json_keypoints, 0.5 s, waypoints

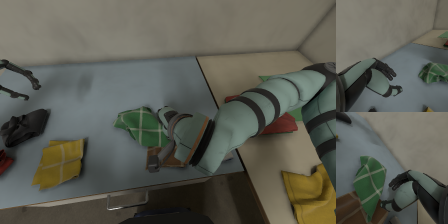R 418 -23 213, 14 4 -99, 95 27 15, 39, tips 12 13 105, 18 65 105, 3 65 106. L 496 312 307, -14 -53 -84, -97 25 0, 25, tips 13 -20 105, 18 -58 106, 3 -58 105. Base. Head -5 38. Camera 227 -6 566, 57 -7 -82, -8 -100 3
{"right": {"points": [400.6, -27.9, 331.7, 389.7, -31.3, 208.6, 446.3, -15.4, 217.5], "thumb": [12.4, 13.4, 104.5], "index": [17.9, 65.5, 105.3], "middle": [3.4, 65.3, 105.5]}, "left": {"points": [512.2, 375.2, 408.0, 473.8, 317.6, 307.4, 517.4, 306.2, 307.4], "thumb": [12.6, -20.3, 104.8], "index": [17.6, -58.0, 105.5], "middle": [3.3, -58.0, 105.5]}, "base": [0.0, 0.0, 0.000], "head": [-0.087, 0.664]}

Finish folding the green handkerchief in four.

{"right": {"points": [383.3, -29.9, 289.2, 375.1, -30.6, 165.7, 434.0, -24.8, 176.4], "thumb": [12.5, 12.9, 104.5], "index": [17.9, 65.8, 105.3], "middle": [3.4, 65.4, 105.5]}, "left": {"points": [512.1, 375.0, 408.1, 473.7, 317.5, 307.5, 517.4, 306.0, 307.5], "thumb": [12.5, -21.1, 104.7], "index": [17.7, -58.8, 105.5], "middle": [3.3, -57.9, 105.5]}, "base": [-0.1, -0.1, 0.000]}
